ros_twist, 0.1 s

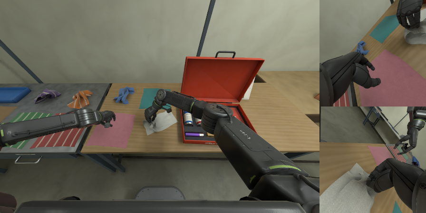R 520 58 55, 0 0 -100, -43 90 0, 0, tips 15 31 103, 17 45 104, 6 39 106, -11 39 102, -23 40 92. L 476 281 102, 0 0 -100, -99 16 0, 15, tips 13 -20 105, 12 -59 106, 5 -37 62, -8 -34 56, -18 -33 50. Base. Head 0 49. Camera 132 2 642, 66 0 -75, 0 -100 0

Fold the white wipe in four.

right_twist: {linear: {x: 0.020, y: -0.035, z: 0.060}, angular: {x: 0.00, y: 0.00, z: 0.00}}
right_gripper: {position: 0.000}
right_thumb: {thumb_x: 0.000, thumb_y: 0.000, thumb_z: 0.000}
right_index: {index_x: 0.000, index_y: 0.000, index_z: 0.000}
right_middle: {middle_x: 0.000, middle_y: 0.000, middle_z: 0.000}
right_ring: {ring_x: 0.000, ring_y: 0.000, ring_z: 0.000}
right_little: {little_x: 0.000, little_y: 0.000, little_z: 0.000}
left_twist: {linear: {x: 0.000, y: 0.000, z: 0.000}, angular: {x: 0.00, y: 0.00, z: 0.00}}
left_gripper: {position: 0.015}
left_thumb: {thumb_x: 0.000, thumb_y: 0.000, thumb_z: 0.000}
left_index: {index_x: 0.000, index_y: 0.000, index_z: 0.000}
left_middle: {middle_x: 0.000, middle_y: 0.000, middle_z: 0.000}
left_ring: {ring_x: 0.000, ring_y: 0.000, ring_z: 0.000}
left_little: {little_x: 0.000, little_y: 0.000, little_z: 0.000}
cmd_vel: {linear: {x: 0.000, y: 0.000}, angular: {z: 0.00}}
head: {pan: 0.00, tilt: 0.00}
